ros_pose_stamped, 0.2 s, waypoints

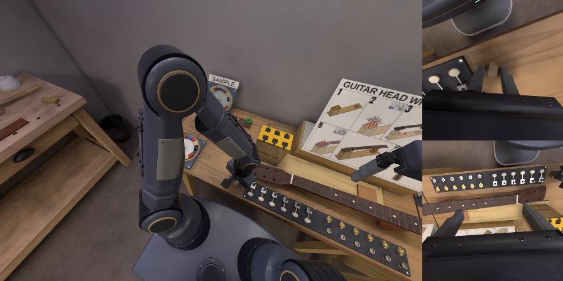R 297 -267 323, 0 0 -100, 0 100 0, 110. L 289 31 21, 0 0 -100, 42 91 0, 30. Base. Camera 36 31 649, 51 25 -82, 44 -90 0
right_pose: {position: {x: 0.2974, y: -0.2670, z: 0.3232}, orientation: {x: 0.000, y: -1.000, z: 0.000, w: 0.001}}
right_gripper: {position: 0.1100}
left_pose: {position: {x: 0.2885, y: 0.0312, z: 0.0210}, orientation: {x: -0.218, y: -0.976, z: 0.002, w: 0.000}}
left_gripper: {position: 0.0296}
base: {forward: 0.0000, left: 0.0000, turn_left: 0.000}

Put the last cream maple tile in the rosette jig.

right_pose: {position: {x: 0.2972, y: -0.2668, z: 0.3232}, orientation: {x: 0.000, y: -1.000, z: 0.000, w: 0.001}}
left_pose: {position: {x: 0.2885, y: 0.0307, z: 0.0193}, orientation: {x: -0.217, y: -0.976, z: 0.002, w: 0.000}}
left_gripper: {position: 0.0000}
base: {forward: 0.0000, left: -0.0002, turn_left: 0.000}
